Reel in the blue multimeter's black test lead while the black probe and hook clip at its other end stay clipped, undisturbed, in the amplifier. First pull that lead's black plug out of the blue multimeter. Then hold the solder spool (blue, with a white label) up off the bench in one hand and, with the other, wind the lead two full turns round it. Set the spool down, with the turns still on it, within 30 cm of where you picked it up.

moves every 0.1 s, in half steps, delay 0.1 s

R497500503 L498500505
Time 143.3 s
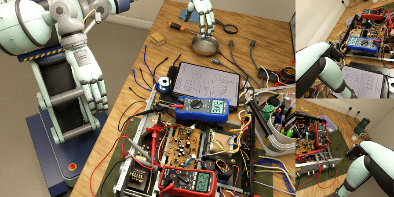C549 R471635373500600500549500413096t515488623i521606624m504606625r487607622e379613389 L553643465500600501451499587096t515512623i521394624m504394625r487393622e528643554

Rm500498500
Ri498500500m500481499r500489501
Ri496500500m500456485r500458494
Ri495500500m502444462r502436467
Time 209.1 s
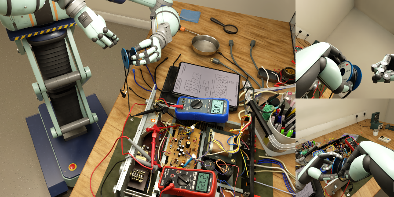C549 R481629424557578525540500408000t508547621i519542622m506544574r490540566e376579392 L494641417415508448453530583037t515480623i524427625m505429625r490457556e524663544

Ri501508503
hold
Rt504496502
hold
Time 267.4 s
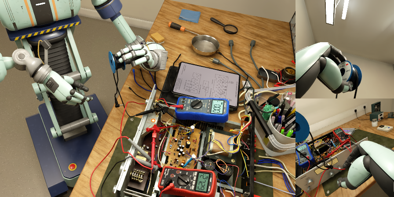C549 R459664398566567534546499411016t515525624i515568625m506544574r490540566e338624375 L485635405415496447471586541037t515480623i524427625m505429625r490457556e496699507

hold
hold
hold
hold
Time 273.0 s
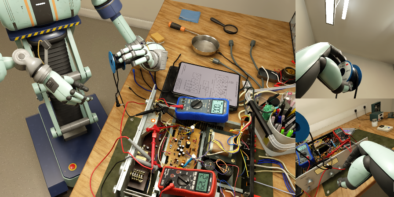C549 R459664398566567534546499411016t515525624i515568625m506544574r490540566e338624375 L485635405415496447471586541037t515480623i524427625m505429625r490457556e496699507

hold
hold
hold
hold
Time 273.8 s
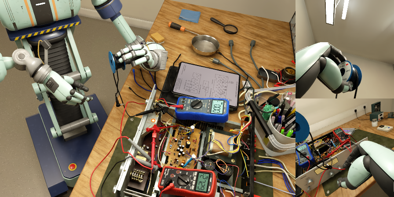C549 R459664398566567534546499411016t515525624i515568625m506544574r490540566e338624375 L485635405415496447471586541037t515480623i524427625m505429625r490457556e496699507

hold
hold
hold
hold
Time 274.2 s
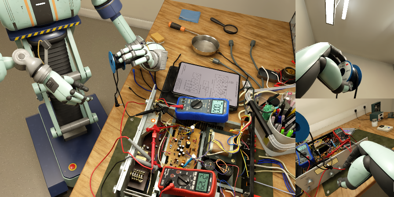C549 R459664398566567534546499411016t515525624i515568625m506544574r490540566e338624375 L485635405415496447471586541037t515480623i524427625m505429625r490457556e496699507

hold
hold
hold
hold
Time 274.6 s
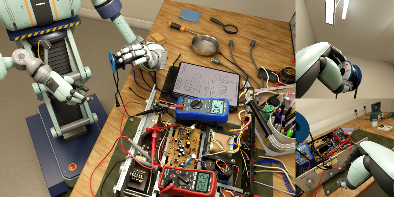C549 R459664398566567534546499411016t515525624i515568625m506544574r490540566e338624375 L485635405415496447471586541037t515480623i524427625m505429625r490457556e496699507

hold
hold
hold
hold
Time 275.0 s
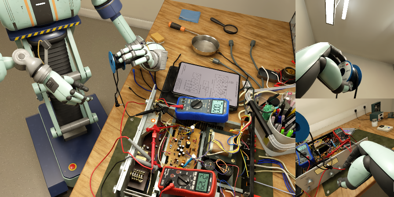C549 R459664398566567534546499411016t515525624i515568625m506544574r490540566e338624375 L485635405415496447471586541037t515480623i524427625m505429625r490457556e496699507

hold
hold
hold
hold
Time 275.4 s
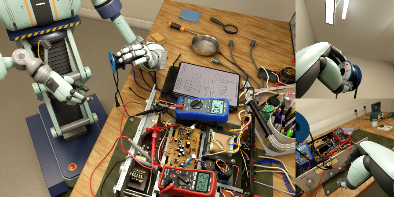C549 R459664398566567534546499411016t515525624i515568625m506544574r490540566e338624375 L485635405415496447471586541037t515480623i524427625m505429625r490457556e496699507

hold
hold
R505502502498496494500t500501500
R511506500493492488500t501508498i501493498m500500499r500500499
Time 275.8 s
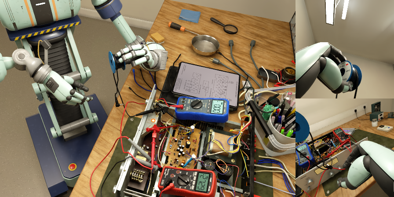C549 R459664398567566534547498412016t515525624i515568625m506544574r490540566e338625375 L485635405415496447471586541037t515480623i524427625m505429625r490457556e496699507

R514510499489488483500t500501500i499499500m500499500r500501500
R516510498486486480500t500505499i500496499r500500499
R517510500486486480500t501513497i501488497m500500498r500500498e498568507
R516510502488486481500t500499500i500500501m500501500r500499500e493598516
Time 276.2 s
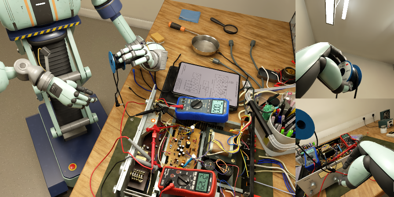C549 R463666397572561535553485417010t515529624i515565625m507543574r490540566e337632375 L485635405415496447471586541037t515480623i524427625m505429625r490457556e496699507

R515510500488488481500t501507498i501493498m500500499r500500499e496620527
R518512497487486479500t499491502i499508502m500500502r500500502e500624537
R523514497484484476500e506616543
R524516495483484472500r500500501e514594540
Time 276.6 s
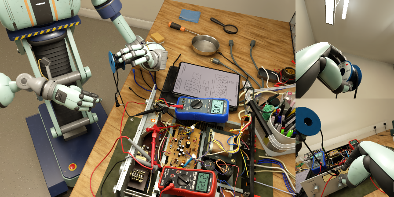C549 R468669396576552538559467426008t515530624i516563625m507543574r490540566e335661383 L485635405415496447471586541037t515480623i524427625m505429625r490457556e496698507

R525516497483482472500e520568533
R523514497483484474500
R521510498486486475500
R517512500487486479500
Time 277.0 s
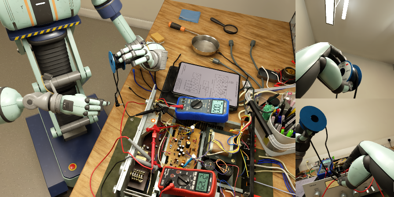C549 R473671394580543541559449438012t515527624i515566625m507544575r490540566e337672389 L485635405415496447471586541037t515480623i524427625m505429625r490457556e496698507

R513508499490488485500
R507504502494494490500
hold
hold
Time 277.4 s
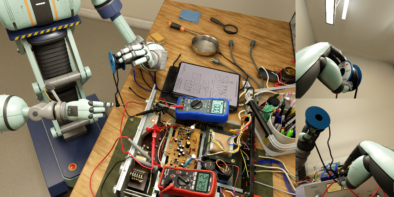C549 R475673393582537544557439445013t515527624i515566625m507544575r490540566e340675391 L485635405415496447471586541037t515480623i524427625m505429625r490457556e496698507

hold
hold
hold
R505498507t500501500
R510498509t501506499i501495499m500500499r500500499
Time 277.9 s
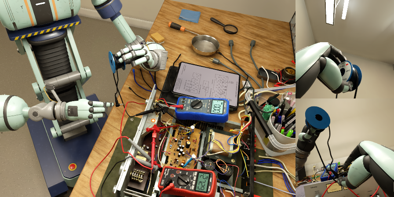C549 R476673394582537544557439445013t515527624i515566625m507544575r490540566e341675391 L485635405415496447471586541037t515480623i524427625m505429625r490457556e496698507

R513498512t501501500i500499500m499500500r500501500
R516500513t500505499i500496499m500500499r500500499
R518504512t500498501i499502501m500500501r500500501
R516504513
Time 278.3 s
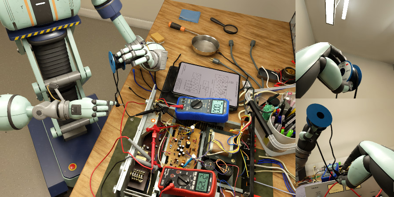C549 R479673395582537544557439445007t515531624i516563625m506544574r490540565e344677391 L485635405415496447471586541037t515480623i524427625m505429625r490457556e496698507

R513504512
R510502509
hold
R500500504
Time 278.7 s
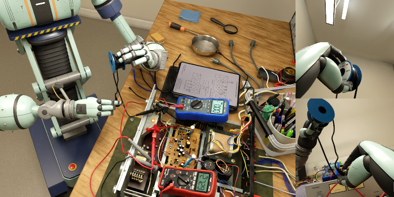C549 R482674397582537544557439445011t515529625i515565626m506543575r490540566e347678392 L485635405415496447471586541037t515480623i524427625m505429625r490457556e496698507

Rt500503500i500497500m500500499
Rt500506500i501494500
Rt500506500i501494500
Rt500506500i501493500
Rt500505500i501494500
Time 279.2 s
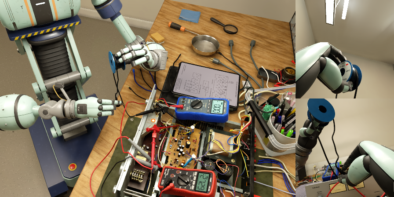C549 R482674397582537544557439445004t515533625i516560626m507544574r490540566e347678392 L485635405415496447471586541037t515480623i524427625m505429625r490457556e496698507

Ri500495500
Rt501513495i502487495m500500499r500500498
Rt502525489i504476488m500500497r500500497
Rt504534482i507468481
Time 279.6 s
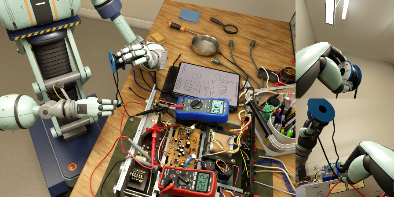C549 R482674397582537544557439445000t515536625i516556626m507544573r490540565e347678392 L485635405415496447471586541037t515480623i524427625m505429625r490457556e496698507

Rt504532484i506471484m500500497r500500497
Rt505532484m500500497r500500497
Rm500500497
Rm500500497r500500497
